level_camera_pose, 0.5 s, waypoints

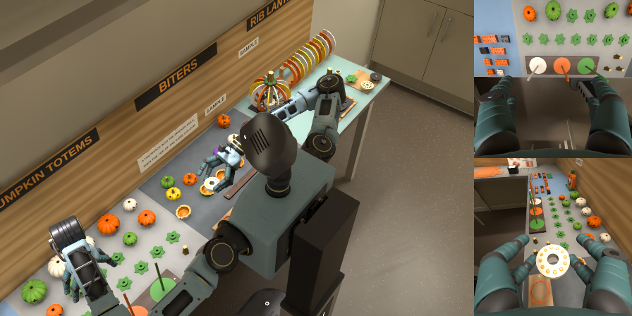R -111 1257 1003, -65 50 -57, -66 0 75, 69, tips 19 -43 131, 19 43 132, -19 31 132, -19 -32 132. L -417 1174 609, 0 100 1, 63 0 78, 112, tips 19 66 131, 19 -66 131, -19 -66 131, -19 66 131. Base. Camera 1514, -1 75 66, 100 2 0
R472814501435550443434500575069t500500500i500500500m500500500r500500500 L396793402500600501563500578112t500500500i500500500m500500500r500500500 B500500500

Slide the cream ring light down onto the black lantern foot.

R473811502434550444435500576070t500499500m500484497r500517497 L395794402500600500563500578112
